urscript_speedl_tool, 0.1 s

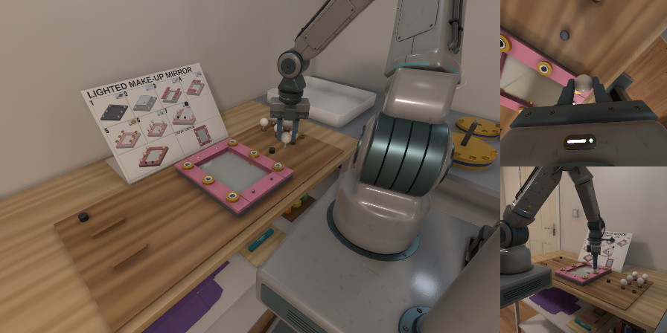R 114 411 722, -1 100 0, 100 1 -7, 34. Base. Camera 534, 0 59 81, 100 0 0

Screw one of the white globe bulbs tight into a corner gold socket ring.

speedl(in_tool([-0.126, -0.066, 0.016, 0.00, 0.01, -0.67]), a=5)
rq_move(184)
set_base([0.000, 0.000, 0.00])
